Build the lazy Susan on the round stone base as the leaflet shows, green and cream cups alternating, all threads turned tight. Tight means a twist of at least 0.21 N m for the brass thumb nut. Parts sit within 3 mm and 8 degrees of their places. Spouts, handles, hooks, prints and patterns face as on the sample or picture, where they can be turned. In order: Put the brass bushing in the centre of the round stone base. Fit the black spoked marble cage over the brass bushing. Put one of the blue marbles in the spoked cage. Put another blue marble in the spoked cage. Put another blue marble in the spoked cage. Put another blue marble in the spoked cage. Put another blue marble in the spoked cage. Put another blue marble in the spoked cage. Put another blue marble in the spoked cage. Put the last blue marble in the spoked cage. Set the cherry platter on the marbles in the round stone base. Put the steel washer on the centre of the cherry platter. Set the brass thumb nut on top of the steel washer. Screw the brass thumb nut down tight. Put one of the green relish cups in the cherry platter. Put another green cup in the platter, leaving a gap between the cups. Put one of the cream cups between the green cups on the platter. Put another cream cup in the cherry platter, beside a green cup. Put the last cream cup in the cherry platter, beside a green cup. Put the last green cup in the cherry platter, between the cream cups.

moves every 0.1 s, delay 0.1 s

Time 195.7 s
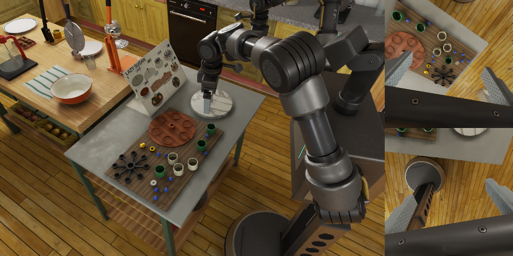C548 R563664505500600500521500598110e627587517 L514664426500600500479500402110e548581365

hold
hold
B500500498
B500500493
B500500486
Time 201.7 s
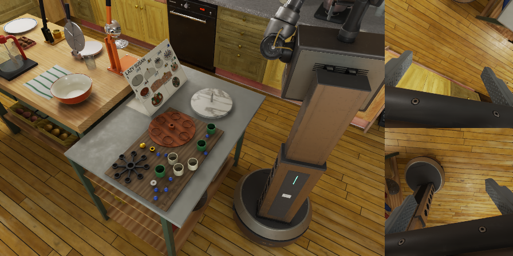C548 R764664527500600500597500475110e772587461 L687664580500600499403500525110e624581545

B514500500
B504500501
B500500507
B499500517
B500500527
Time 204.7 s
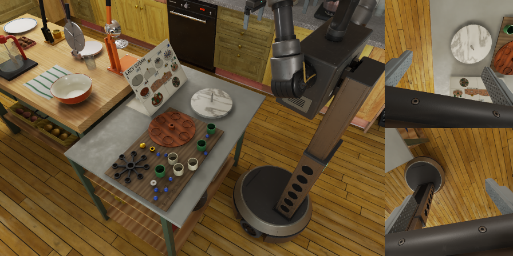C548 R656664610500600500568500573110e716587587 L572664568500600500432500427110e571581497

L501500500
hold
hold
hold
L494504495500500500460
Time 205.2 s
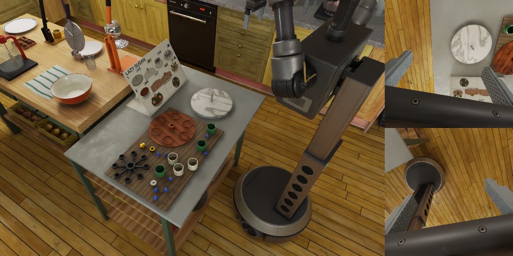C548 R656664610500600500568500573110e716587587 L573664568500600500432500427110e571581497

L488509489500499500460
L478517481500495500460
L470523474500490500460
L465527470500485500462
L464528469500481500500
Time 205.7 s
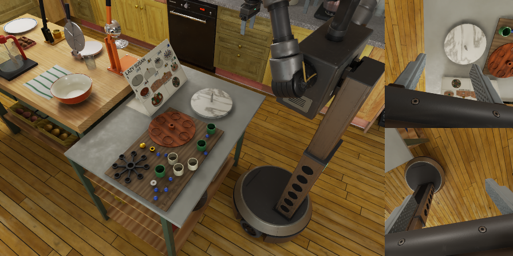C548 R656664610500600500568500573110e716587587 L564671560500600500438500421063e564581494

L464528468500479500500e459507484
L464528469500479500500e454512484
L464528469500480500500e449517483
L464528469500480500500e449521482
L464528468500480500500e450525480
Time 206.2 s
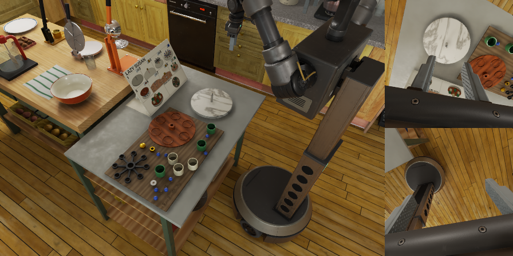C548 R656664610500600500568500573110e716587587 L546685545500600500468500405042e543585486

L464528469500480500500e452528479
L464528469500479500500e453531477
L464528469500479500500e456532476
L465528469499480500500e460533474
L464528469499480500500e465533473
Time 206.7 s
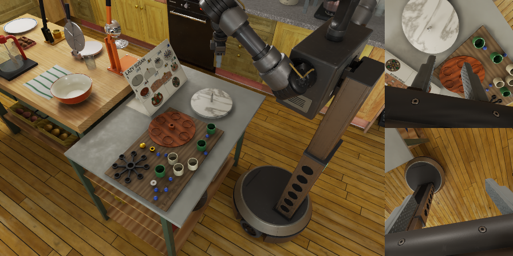C548 R656664610500600500568500573110e716587587 L528699530501600501503501400042e519599475

L464528469500479501500e467535471
L464528469500479501500e470534469
L465528469500480500500e475532470
L464528469500480500500e477534468
L464527469500480500500e481531468
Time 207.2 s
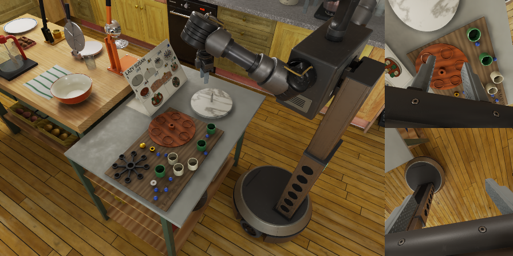C548 R656664610500600500568500573110e716587587 L511713516501600500537500407042e504615461

L465528469500479501500e485528470
L464528469500479501500
L465528469499479500500
L464527469500480500500e491529472
L464528469500480500500e492531472
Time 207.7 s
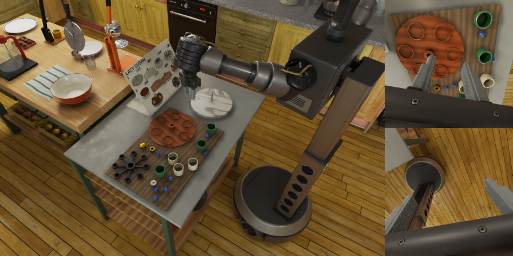C548 R656664610500600500568500573110e716587587 L493726501501600500567500425042e496629447

L464529468500480501500
L464528469500479501500
L464528469500479501500
L465527470500480500500e498526481
L465528469500480500500
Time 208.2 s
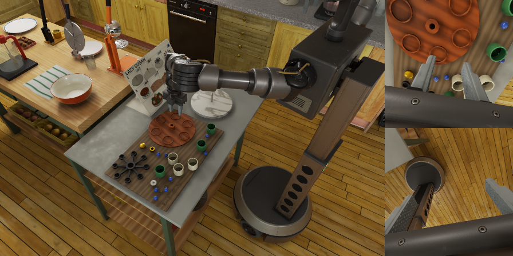C548 R656664610500600500568500573110e716588587 L475740486500600500588500452042e493642435

L464528469500479500500
L463528469500479501500
L464528469500480501500
L465529470500480501500
L466530471500481501500e498528503
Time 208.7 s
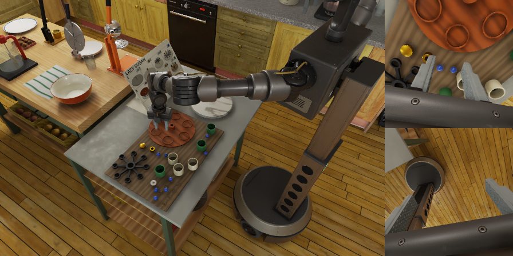C548 R656664610500600500568500573110e716588587 L458754471500600500599500485042e493653430

L471531475500485500500
L477531480500490500500
L486527489500495501500
L494520495
L499511500
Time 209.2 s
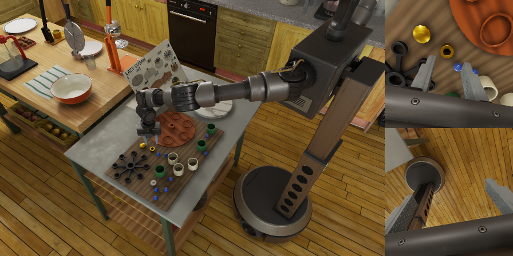C548 R656664610500600500568500573110e716587587 L446768461500600500600500505042e493666434

hold
L500500501500500500500
L500499500
hold
L500504500
L499512500
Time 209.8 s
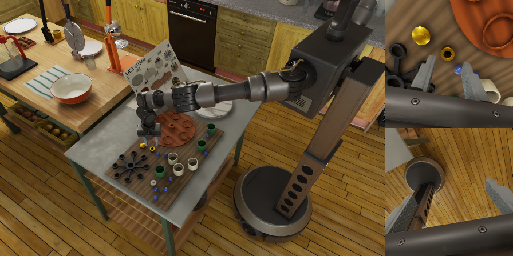C548 R656664610500600500568500573110e716587587 L446770461500600500600500505042e493668435

L499521500
L499527499
L499526500
L499520500
L500512500
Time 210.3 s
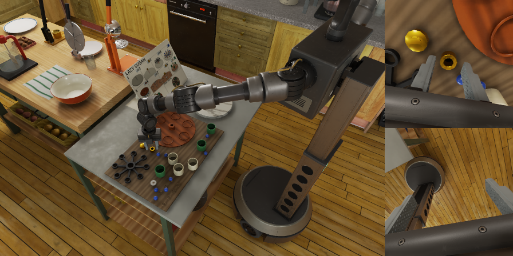C548 R656664610500600500568500573110e716587587 L446780461500600500600500505042e493675439

hold
hold
hold
L500500501500500500480
hold
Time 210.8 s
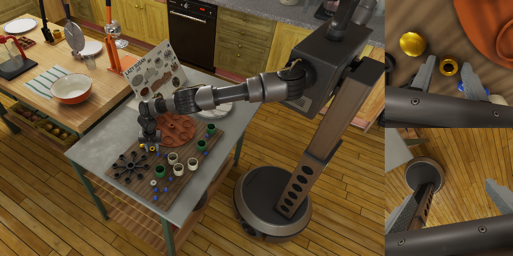C548 R656664610500600500568500573110e716587587 L446783461500600500600500505042e494678441

L500500500
hold
hold
hold
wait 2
L500491501
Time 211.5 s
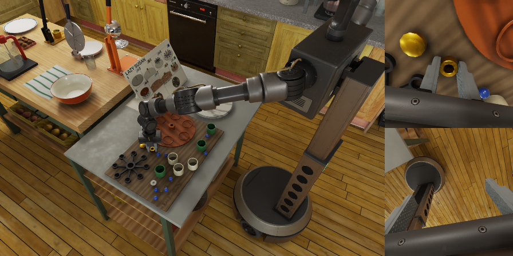C548 R656664610500600500568500573110e716587587 L446783461500600500600500505027e494678441

L502481502
L509470511500498500500
L518466520500496500500
L529471533500494500500
L537479541500492500500
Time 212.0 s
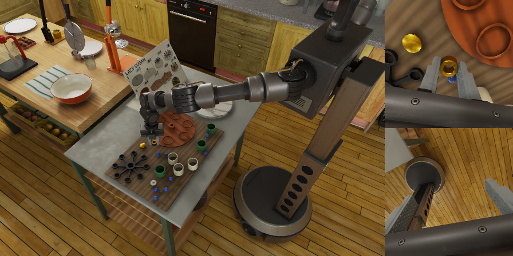C548 R656664610500600500568500573110e716587587 L450772466500600500600500508027e493670436

L541487546500491500500
L541490548500490499500
L541491547500490499500
L541491547500490499500
L542491547500490500500e499497529
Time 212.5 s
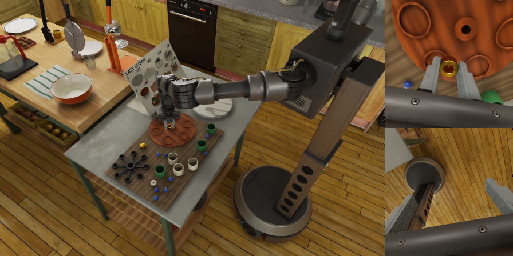C548 R656664610500600500568500573110e716587587 L470765488500600500597500524027e492666439

L542491547500490500500
L542490547500490500500
L541490547500489499500
L541491548500489499500
L541491547500490500500
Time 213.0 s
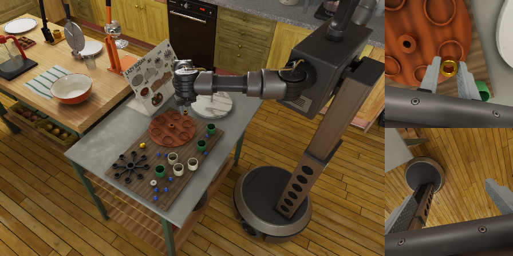C548 R656664610500600500568500573110e716587587 L490761511500600500591500541027e493666454

L541491547500490500500e510499546
L542491547500490500500e513491550
L541490548500490500500e516491550
L541490547500490500500e519489549
L541492546501490500500e522488551
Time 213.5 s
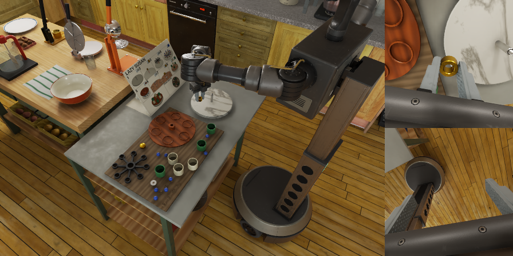C548 R656664610500600500568500573110e716587587 L510757533500600500583500555027e498664477

L540493545501491500500
L534500538500493500500
L526509529
L515514517500498500500
L506515507
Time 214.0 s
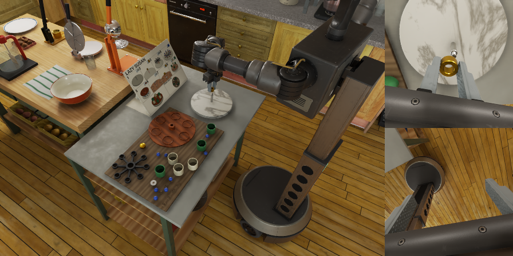C548 R656664610500600500568500573110e716587588 L527757552500600499576501564027e510663498

L500511500
hold
hold
hold
hold
